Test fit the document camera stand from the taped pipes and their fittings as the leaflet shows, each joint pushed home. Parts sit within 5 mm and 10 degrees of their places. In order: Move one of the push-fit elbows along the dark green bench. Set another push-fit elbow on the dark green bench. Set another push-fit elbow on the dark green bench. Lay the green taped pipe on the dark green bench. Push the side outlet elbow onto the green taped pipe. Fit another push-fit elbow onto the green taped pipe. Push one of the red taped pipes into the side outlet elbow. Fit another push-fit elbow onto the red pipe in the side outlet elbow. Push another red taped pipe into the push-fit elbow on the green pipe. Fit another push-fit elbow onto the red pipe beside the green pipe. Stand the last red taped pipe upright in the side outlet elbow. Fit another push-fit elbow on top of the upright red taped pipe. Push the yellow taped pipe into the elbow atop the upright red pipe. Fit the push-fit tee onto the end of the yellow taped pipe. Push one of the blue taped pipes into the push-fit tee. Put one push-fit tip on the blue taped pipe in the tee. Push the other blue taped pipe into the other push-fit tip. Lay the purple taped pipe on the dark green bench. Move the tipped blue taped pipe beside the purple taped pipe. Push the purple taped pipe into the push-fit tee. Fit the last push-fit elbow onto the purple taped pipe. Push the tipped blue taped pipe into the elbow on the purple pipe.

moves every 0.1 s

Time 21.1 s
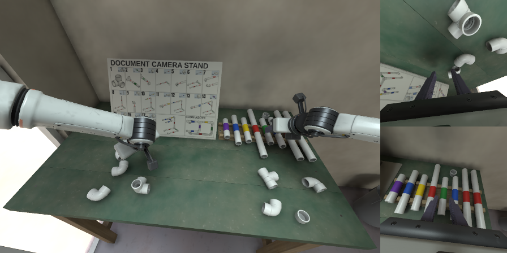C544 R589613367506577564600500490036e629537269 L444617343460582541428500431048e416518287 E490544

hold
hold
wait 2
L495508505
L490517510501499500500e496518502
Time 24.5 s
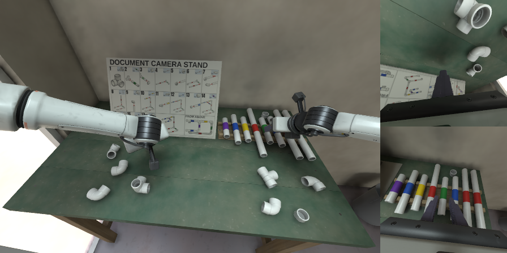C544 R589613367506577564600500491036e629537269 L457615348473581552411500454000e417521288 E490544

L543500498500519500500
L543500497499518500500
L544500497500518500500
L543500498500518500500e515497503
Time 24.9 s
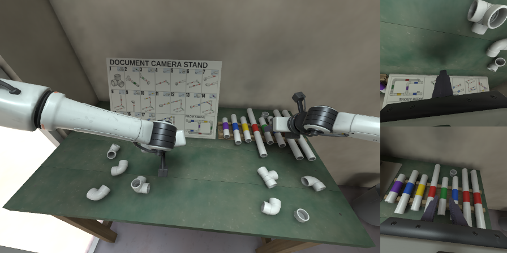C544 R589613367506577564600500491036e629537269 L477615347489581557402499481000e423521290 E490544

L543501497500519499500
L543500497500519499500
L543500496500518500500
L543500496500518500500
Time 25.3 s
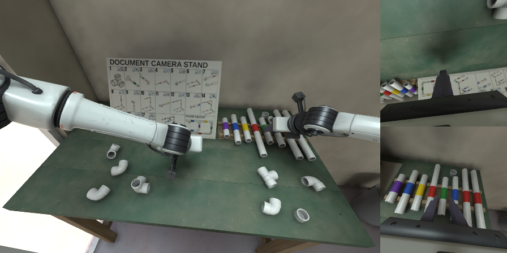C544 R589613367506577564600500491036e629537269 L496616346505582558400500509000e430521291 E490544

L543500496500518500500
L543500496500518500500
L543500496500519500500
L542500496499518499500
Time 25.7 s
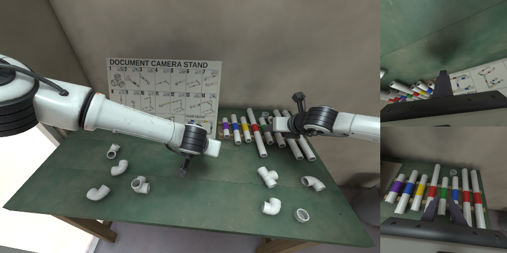C544 R589613367506577564600500491036e629537269 L515616344521582554407499537000e438522292 E490544

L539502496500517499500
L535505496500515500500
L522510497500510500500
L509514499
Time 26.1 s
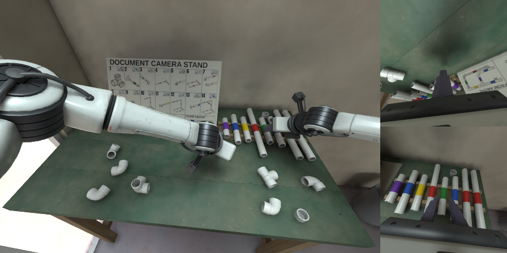C544 R589613367506577564600500491036e629537269 L530618342532582547417500556000e445526292 E490544

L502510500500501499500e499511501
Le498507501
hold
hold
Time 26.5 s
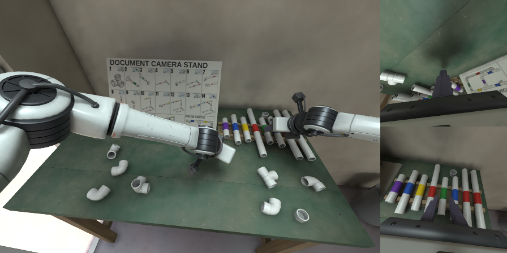C544 R589613367506577564600500491036e629537269 L530621342533582547418500557000e445529293 E490544

hold
hold
hold
L493500500500498500540
L484499500499496500540
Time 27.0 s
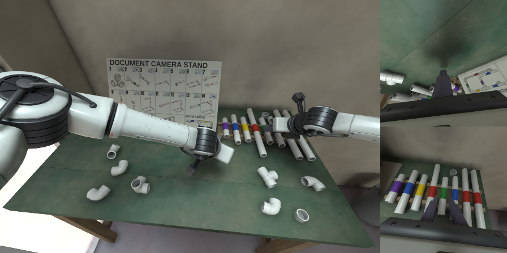C544 R589614367506577564600500491036e629537269 L529621342532582548417500556000e444529293 E490544

L471498500497492500540
L460498500496489500538
L453498500495486501500
L449497500495485501500
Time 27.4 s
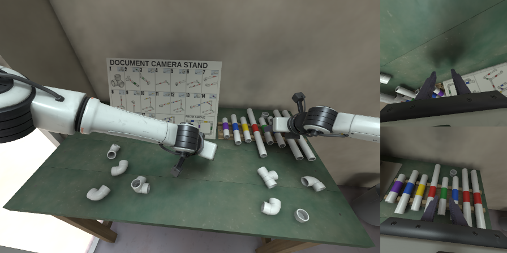C544 R589614367506577564600500491036e629537269 L510620342523585547408503539048e434526292 E490544

L448498499495485500500
L448498500495485500500
L448498500495485501500
L449497499495485501500e473489490
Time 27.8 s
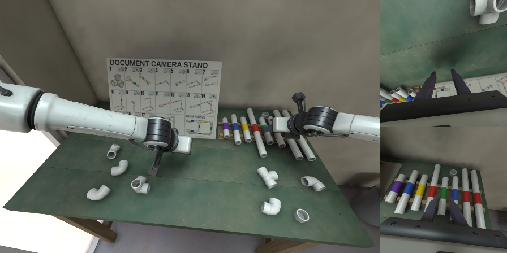C544 R589614367506577564600500491036e629537269 L487619342512588545402505517048e419522289 E490544

L449497499495485501500e474489489
L449497499494485500500e474492488
L448498499494485500500
L448498499495485501500
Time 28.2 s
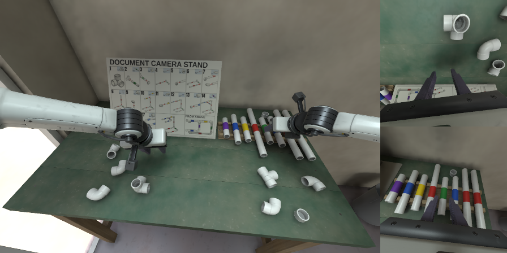C544 R589613367506577564600500491036e629537269 L463617342502592539400505493048e407518283 E490544

L449497499495485501500
L449497498495485501500
L449497498495485501500
L449497499495485501500
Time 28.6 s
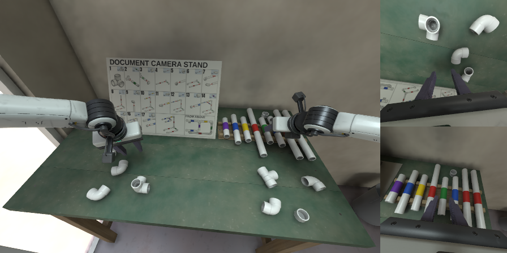C544 R589613367506577564600500491036e629537269 L441616341493595532405503470048e396517277 E490544

L449497499495485500500
L451497499496486500500e481507486
L461498499497489501500e485508489
L474499499497492501500e492503493
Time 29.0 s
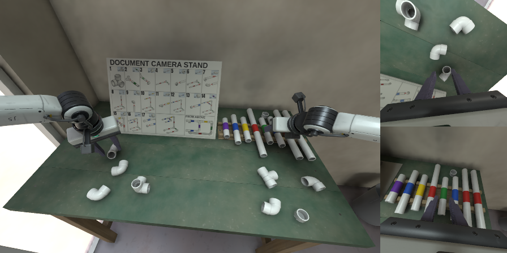C544 R589613367506577564600500491036e629537269 L422615340488596524412501452048e388519271 E490544

L487499500
hold
hold
hold
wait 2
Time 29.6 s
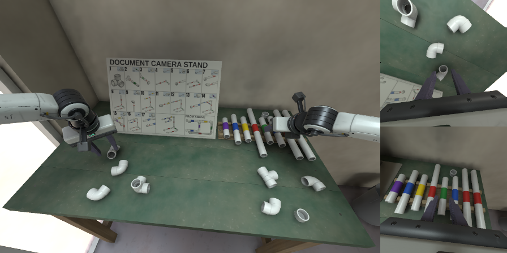C544 R589613367506577564600500491036e629537269 L419615340487596523413500450048e387519270 E490544

hold
L499510502500501501500
L498521505500502502500
L496527507
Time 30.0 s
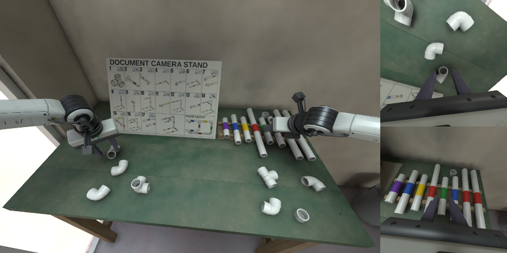C544 R589613367506577564600500491036e629537269 L419619341486596523412498452048e388522272 E490544

L496526507501501500500
L497519504
L498510503
hold
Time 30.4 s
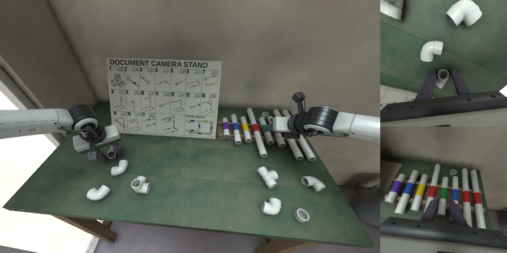C544 R589613367506577564600500491036e629537269 L418628344486596524412499452048e390527274 E490544

hold
L500500500500500500460
L500500500500500500460
L500500500500500500460
L500500500500500500460
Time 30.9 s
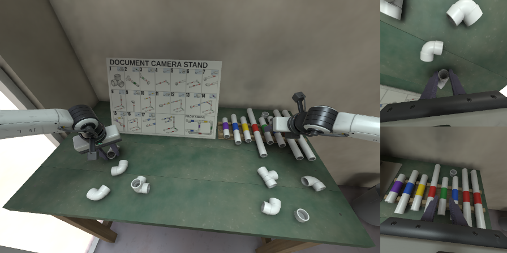C544 R589613367506577564600500491036e629537269 L418628344486596524412499453033e390527274 E490544

L500500500500500500490
L500500500500500500490
L500499500500500500490
L500495500
L501489500
L502480500
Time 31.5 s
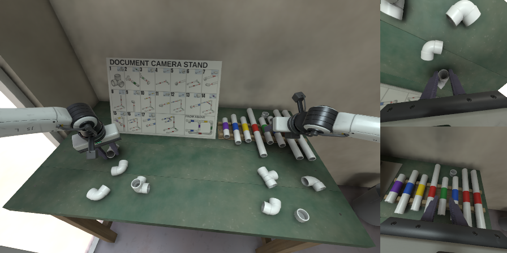C544 R589613367506577564600500491036e629537269 L418625344486596524412499453033e389526273 E490544

L505474499500501500500
L515477497500505500500
L527484494499509500500
L540492492499512500500e512489508
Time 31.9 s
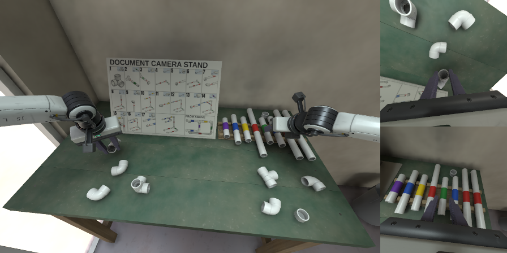C544 R589613367506577564600500491036e629537269 L425616342488596525409499459033e389521272 E490544

L549497490500514500500e516492512
L552500489500516500500
L552501489500516500500
L552500489500516499500
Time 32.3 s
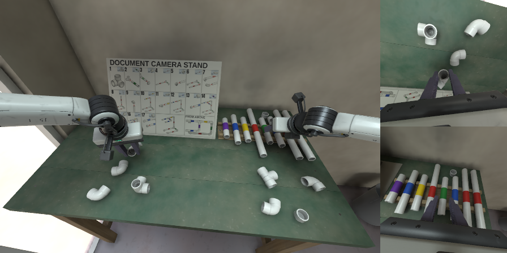C544 R589614367506577564600500491036e629537269 L447616338493596527402498481033e397519278 E490544

L552500489500516499500
L552500489500516500500
L552500489499516500500e530499515
L552500489499516499500
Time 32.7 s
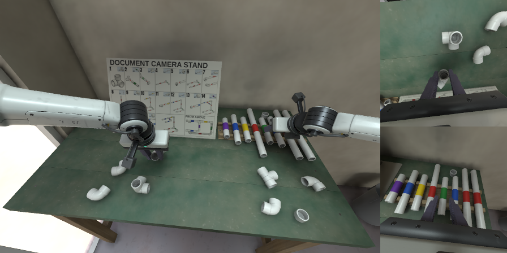C544 R589614367506577564600500491036e629537269 L470616332500596527400498506033e409519285 E490544

L552499489500516499500
L552500488500516500500
L552500489500516500500
L552500489500516499500
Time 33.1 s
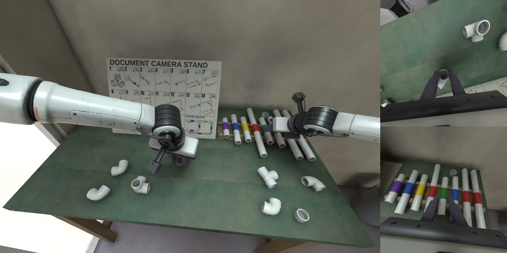C544 R589613367506577564600500491036e629537269 L493615327506596526405498531033e423520290 E490544

L551500489500515499500
L547502489500514499500
L541505491500513499500
L526510494500508500500
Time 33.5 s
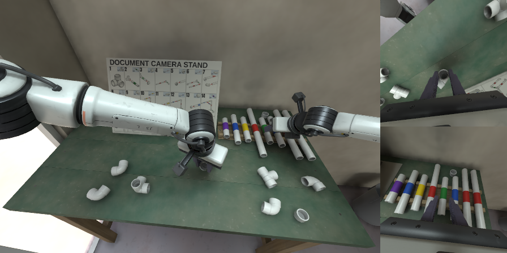C544 R589613367506577564600500491036e629537269 L514617322512597523414499551033e437524292 E490544

L511514497501503500500
L503510499
L500503501500500499500
hold
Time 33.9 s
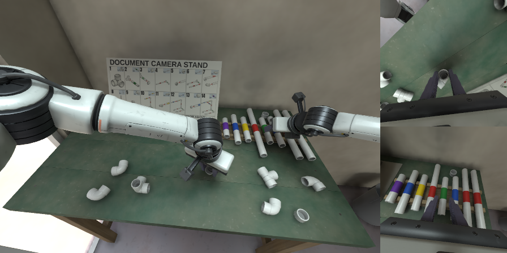C544 R589613367506577564600500491036e629537269 L517621322513596523415499553033e440527293 E490544

hold
hold
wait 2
L500504500500501501500
L500509500
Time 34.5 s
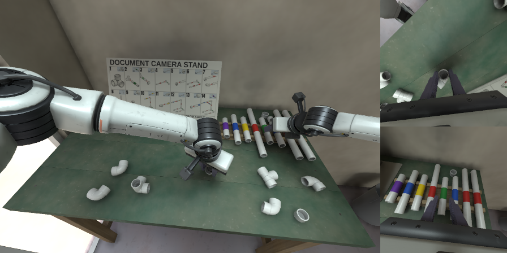C544 R589613367506577564600500491036e629537269 L517622322513596523416498554033e440527293 E490544

L499515499499501501500
L499517499499502501500
L500513500
L500507500500500500515
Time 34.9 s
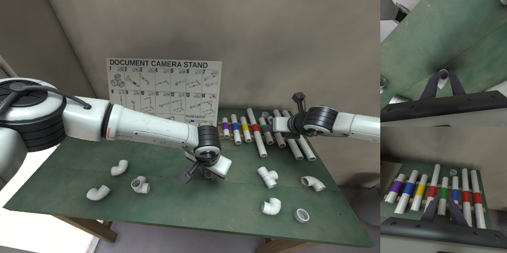C544 R589613367506577564600500491036e629537269 L517628322512597522417498555033e442531293 E490544

hold
hold
hold
hold
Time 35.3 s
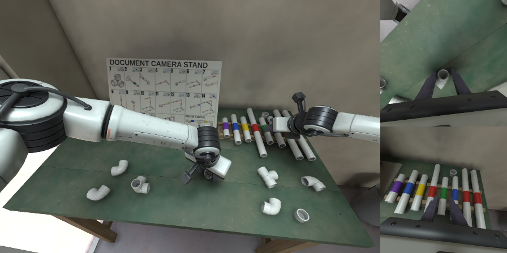C544 R589613367506577564600500491036e629537269 L517628322512597522417498555048e442531293 E490544

L500495499e502494500
L499489498
L498480497
L496473496499499500500
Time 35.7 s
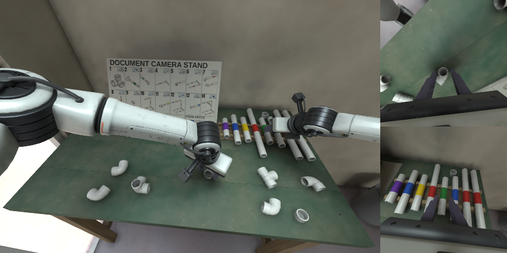C544 R589614367506577564600500491036e629537269 L516622321512597522416498555048e441528293 E490544

L491475496498496499500
L486481497497492498500
L480489498495488497500
L476496499494486496500
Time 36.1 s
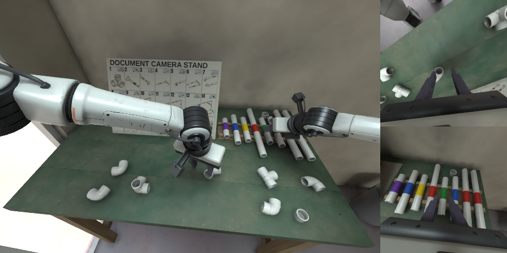C544 R589614367506577564600500491036e629537269 L509615320513597518409504542048e433522292 E490544

L474499500493485496500
L474500500493484496500
L474499500493484495500
L474499500493484495500
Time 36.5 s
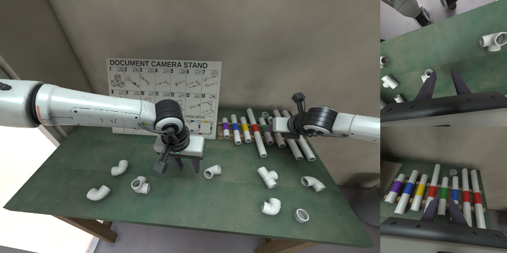C544 R589614367506577564600500491036e629537269 L497614320517598512403515518048e420524290 E490544

L474499500493484496500
L475499500493484496500
L474499500493484496500
L474498500493484496500e477499489
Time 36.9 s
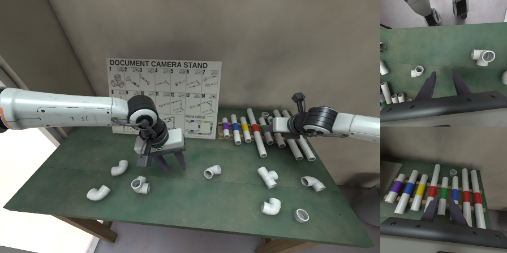C544 R589614367506577564600500491036e629537269 L487614320521598506402521495048e408525285 E490544

L475497500493484496500
L475497501493484495500
L474497501493484495500
L474497501493484496500
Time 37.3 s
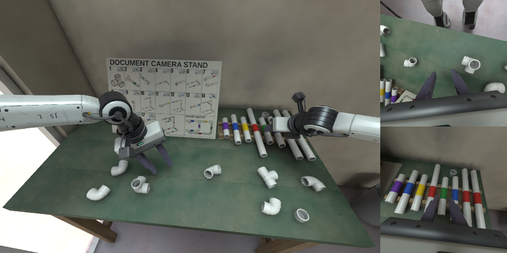C544 R589613367506577564600500491036e629537269 L474612320528596502410526465048e397525279 E490544

L475496500493484496500
L475496500493484496500
L474496501493484496500
L474496501493484496500
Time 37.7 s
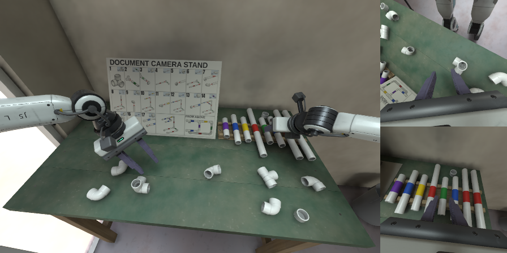C544 R589613367506577564600500491036e629537269 L463610320534594499424527441048e388527272 E490544

L475496501493484495500
L475496501493484495500
L475498501493484496500e486500484
L475500501493484496500e487500484
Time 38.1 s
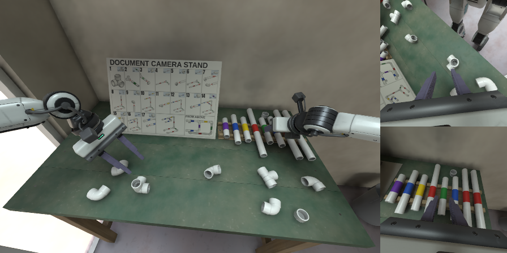C544 R589613367506577564600500491036e629537269 L452609321541591498443524421048e381528265 E490544

L475502502494484496500
L474504502493484496500
L474506502493484496500
L475507502493484496500
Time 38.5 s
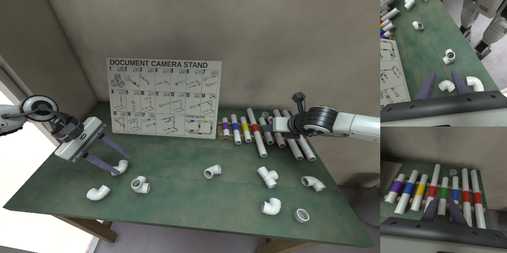C544 R589613367506577564600500491036e629537269 L440611322547588500466518408048e376530258 E490544

L475507501494484495500
L475507502494484495500
L474507502493484496500
L474507502493484496500
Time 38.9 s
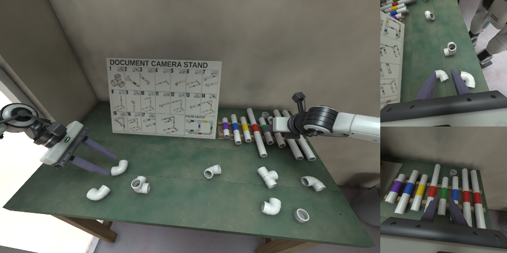C544 R589613367506577564600500491036e629537269 L429614322553585503491509401048e372534252 E490544

L474507502493484496500
L476507502494484496500
L481506501495487497500
L486504501497491498500e498499497
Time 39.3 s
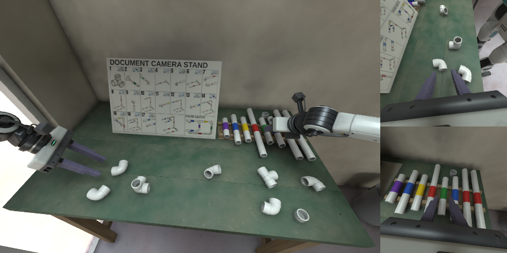C544 R589613367506577564600500491036e629537269 L419616323557582508513501401048e370536248 E490544

L492502501498496499500
hold
L501500500500500500500
hold
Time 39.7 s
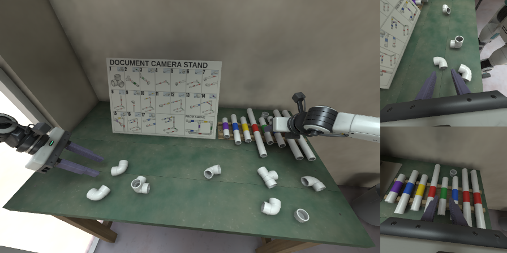C544 R589613367506577564600500491036e629537269 L418617323557582509516499401048e370535248 E490544

hold
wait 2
L506509501
L512518502
L515523502
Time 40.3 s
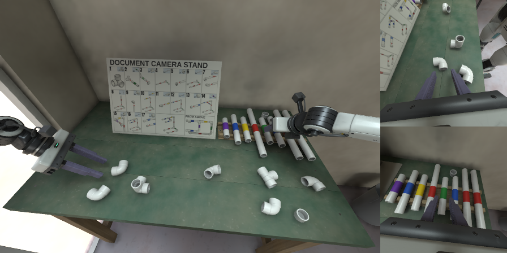C544 R589613367506577564600500491036e629537269 L421621324557582509516499401048e371537249 E490544

L516522503
L512516502
L506509501
L502504500
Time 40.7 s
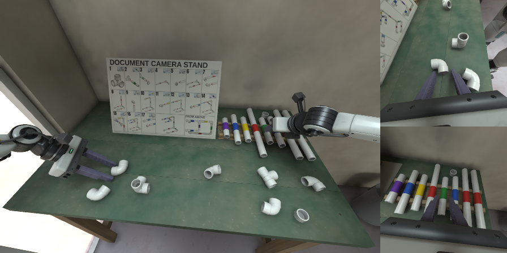C544 R589613367506577564600500491036e629537269 L426628324557582508515499401048e373540253 E490544

hold
hold
L500500500500500500460
L500500500500500500460
L500500500500500500460
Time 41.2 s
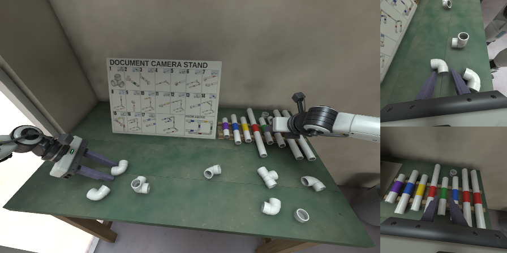C544 R589613367506577564600500491036e629537269 L426628325557582508516499401038e373540253 E490544

L500499500500500500462
hold
hold
hold
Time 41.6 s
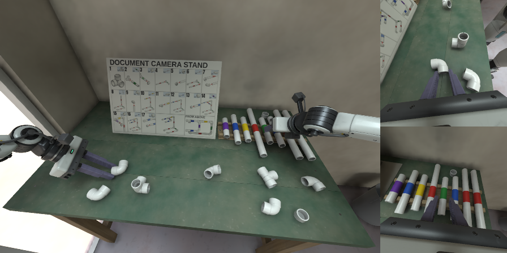C544 R589613367506577564600500491036e629537269 L426628324557582508516499401032e373540253 E490544

L500495500
L500488500
L502479501
L506473501
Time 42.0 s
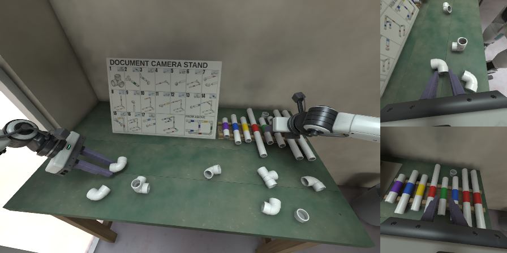C544 R589613367506577564600500491036e629537269 L427621325557582509516500401032e372538252 E490544

L518477503
L532485505e506491512
L544493508e510492518
L550498509e514495524
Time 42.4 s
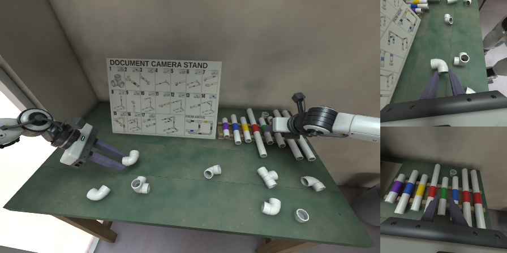C544 R589614367506577564600500491036e629537269 L442616327557582508516499401032e374534256 E490544

L553500509e518497526
L553500510e521498528
L553500510501499500500e523496527
L553500509
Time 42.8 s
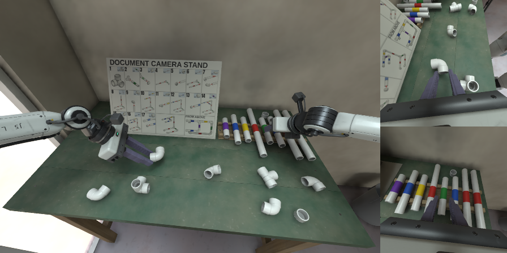C544 R589613367506577564600500491036e629537269 L466616332556582509516500401032e384533269 E490544

L553500509
L553499510
L553499510
L552500510
